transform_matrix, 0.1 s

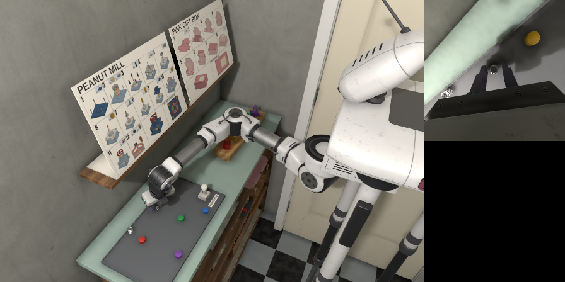R 769 193 29, 28 -14 -95, -46 -89 0, 32. Base. Camera 233 817 1015, 34 -69 -64, -90 -44 1
matrix: 0.843 -0.459 0.281 0.769 -0.436 -0.888 -0.143 0.193 0.315 -0.003 -0.949 0.029; gripper: 0.032
base: 0.000 0.000 0.000

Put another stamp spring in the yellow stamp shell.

matrix: 0.843 -0.459 0.281 0.768 -0.436 -0.888 -0.143 0.193 0.315 -0.002 -0.949 0.029; gripper: 0.000
